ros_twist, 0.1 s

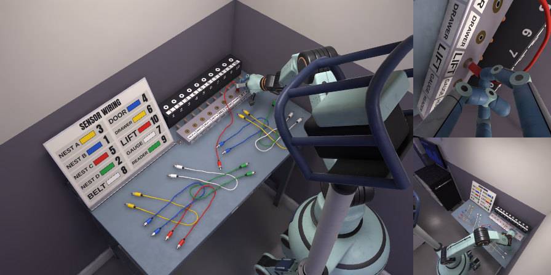R 611 -265 68, 80 8 -59, 60 -2 80, 13, tips 0 28 102, 9 0 141, -3 6 140. Base. Camera -89 673 1240, 41 -43 -80, -72 -70 0

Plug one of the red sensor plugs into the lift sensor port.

twist: {linear: {x: 0.000, y: 0.000, z: 0.000}, angular: {x: 0.00, y: 0.00, z: 0.00}}
gripper: {position: 0.018}
thumb: {thumb_x: 0.000, thumb_y: 0.000, thumb_z: 0.000}
index: {index_x: 0.000, index_y: 0.000, index_z: 0.000}
middle: {middle_x: 0.000, middle_y: 0.000, middle_z: 0.000}
cmd_vel: {linear: {x: 0.000, y: 0.000}, angular: {z: 0.00}}
